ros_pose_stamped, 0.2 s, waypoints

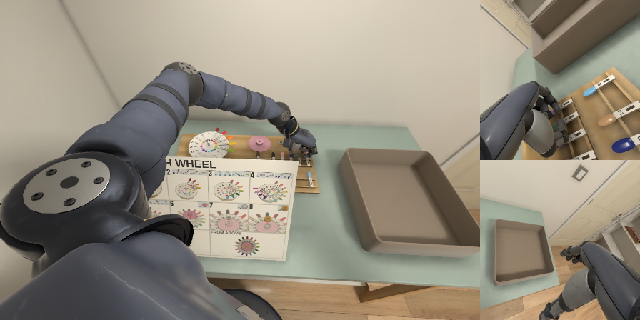R 475 -183 417, 0 0 -100, 100 0 0, 96, tips 15 -12 123, 21 106 124, 4 106 125, -13 107 122, -28 104 102. L 629 223 32, 1 -2 -100, -68 73 -2, 3, tips 17 -34 106, 18 -60 108, 7 -43 74, -10 -40 66, -22 -39 59. Base. Head 43 51. Camera 106 51 645, 46 42 -78, 68 -74 0
right_pose: {position: {x: 0.4747, y: -0.1828, z: 0.4170}, orientation: {x: -0.708, y: -0.707, z: 0.000, w: 0.000}}
right_gripper: {position: 0.0960}
right_thumb: {thumb_x: 0.0149, thumb_y: -0.0120, thumb_z: 0.1231}
right_index: {index_x: 0.0211, index_y: 0.1056, index_z: 0.1242}
right_middle: {middle_x: 0.0039, middle_y: 0.1063, middle_z: 0.1253}
right_ring: {ring_x: -0.0125, ring_y: 0.1067, ring_z: 0.1216}
right_little: {little_x: -0.0281, little_y: 0.1044, little_z: 0.1022}
left_pose: {position: {x: 0.6286, y: 0.2232, z: 0.0321}, orientation: {x: -0.365, y: 0.931, z: -0.009, w: 0.003}}
left_gripper: {position: 0.0028}
left_thumb: {thumb_x: 0.0169, thumb_y: -0.0339, thumb_z: 0.1060}
left_index: {index_x: 0.0180, index_y: -0.0603, index_z: 0.1078}
left_middle: {middle_x: 0.0067, middle_y: -0.0431, middle_z: 0.0743}
left_ring: {ring_x: -0.0103, ring_y: -0.0402, ring_z: 0.0660}
left_little: {little_x: -0.0216, little_y: -0.0394, little_z: 0.0591}
base: {forward: 0.0000, left: 0.0000, turn_left: 0.000}
head: {pan: 0.742, tilt: 0.897}

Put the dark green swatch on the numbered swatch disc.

right_pose: {position: {x: 0.4748, y: -0.1828, z: 0.4170}, orientation: {x: -0.708, y: -0.707, z: 0.000, w: 0.000}}
left_pose: {position: {x: 0.6288, y: 0.2232, z: 0.0219}, orientation: {x: -0.369, y: 0.929, z: -0.009, w: 0.003}}
left_gripper: {position: 0.0029}
left_thumb: {thumb_x: 0.0170, thumb_y: -0.0340, thumb_z: 0.1060}
left_index: {index_x: 0.0177, index_y: -0.0602, index_z: 0.1077}
left_middle: {middle_x: 0.0066, middle_y: -0.0432, middle_z: 0.0745}
left_ring: {ring_x: -0.0104, ring_y: -0.0403, ring_z: 0.0662}
left_little: {little_x: -0.0213, little_y: -0.0395, little_z: 0.0585}
head: {pan: 0.740, tilt: 0.896}
